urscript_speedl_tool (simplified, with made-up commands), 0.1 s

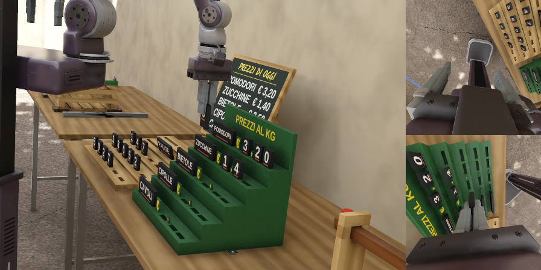R 29 240 1346, 0 100 1, -92 0 -38, 9. L -498 91 1836, 0 100 0, 93 0 -37, 94. Base. Camera 545, 2 22 98, 100 -9 0

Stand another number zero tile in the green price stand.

right: speedl(in_tool([0.200, -0.146, -0.008, 0.00, 0.00, 0.00]), a=5)
right: rq_move(255)
left: speedl(in_tool([0.000, 0.000, 0.000, 0.00, 0.00, 0.00]), a=5)
left: rq_move(0)
set_base([0.000, 0.000, 0.00])
